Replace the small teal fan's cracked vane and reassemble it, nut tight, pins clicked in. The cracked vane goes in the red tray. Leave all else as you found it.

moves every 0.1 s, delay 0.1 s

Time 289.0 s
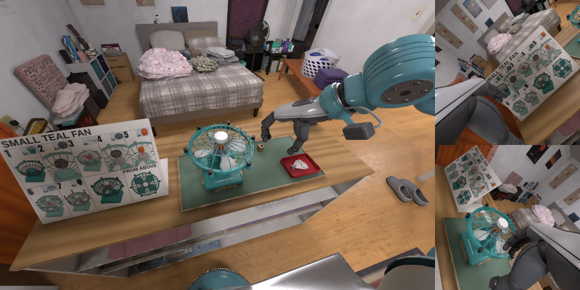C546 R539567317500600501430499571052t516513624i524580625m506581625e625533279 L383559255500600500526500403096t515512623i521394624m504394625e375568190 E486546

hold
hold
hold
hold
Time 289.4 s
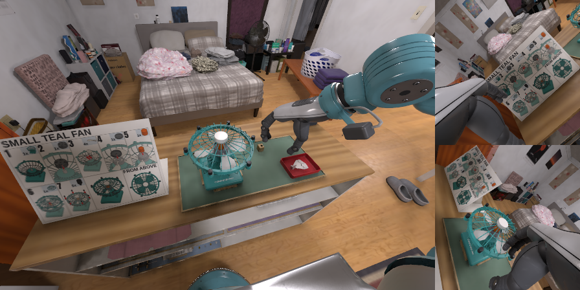C546 R539567317500600501429500571052t516513624i524580625m506581625e625533279 L383559255500600500526500403096t515512623i521394624m504394625e375568190 E486546

hold
hold
hold
hold
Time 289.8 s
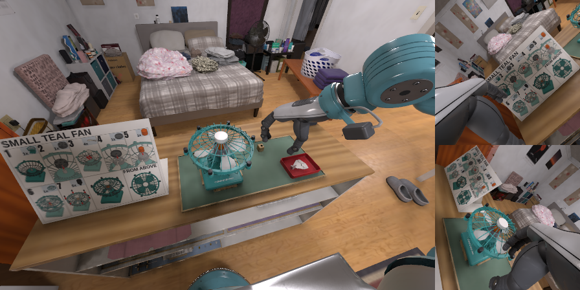C546 R538567317500600501429500571052t516513624i524580625m506581625e625533279 L383559255500600500526500403096t515512623i521394624m504394625e375568190 E486546

done
